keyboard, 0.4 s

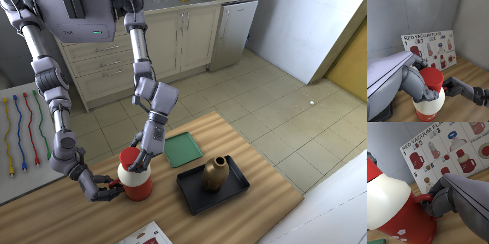R -184 687 287, 89 42 15, 16 0 -99, 0, tips 14 38 123, 20 47 124, 5 46 123, -12 42 57, -28 39 52. L -126 543 329, -59 79 -19, -28 2 96, 58, tips 17 -11 124, 24 -84 125, 5 -83 124, -12 -43 55, -28 -40 51. Base. Camera 776, 5 74 67, 100 -7 0

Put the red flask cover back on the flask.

R> thumb 1 -1 1 index 0 -1 0 ring 0 -1 4 little 0 0 1 L> d1 r5 x15
